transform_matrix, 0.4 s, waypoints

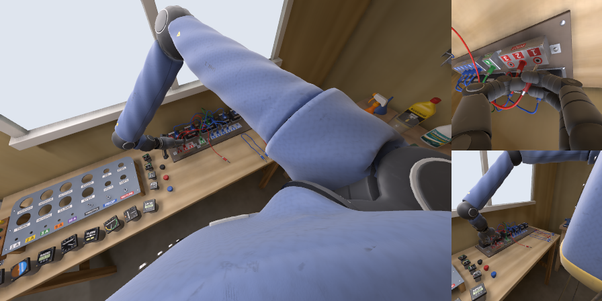R 748 24 103, 43 -44 -79, 41 87 -26, 0, tips 0 -13 159, 15 0 158, -15 13 161. Base. Head -24 57. Camera 123 -29 868, 50 -22 -84, -40 -92 0
matrix: -0.804 0.414 0.426 0.748 0.214 0.871 -0.442 0.024 -0.554 -0.265 -0.789 0.103; gripper: 0.000; thumb: 0.000 -0.013 0.159; index: 0.015 0.000 0.158; middle: -0.015 0.013 0.161
base: 0.000 0.000 0.000
head: -0.411 0.988

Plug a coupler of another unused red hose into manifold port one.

matrix: -0.805 0.414 0.426 0.750 0.213 0.871 -0.443 0.022 -0.554 -0.266 -0.789 0.090; thumb: 0.000 -0.006 0.155; index: 0.015 -0.001 0.158; middle: -0.015 0.004 0.157
head: -0.409 0.987
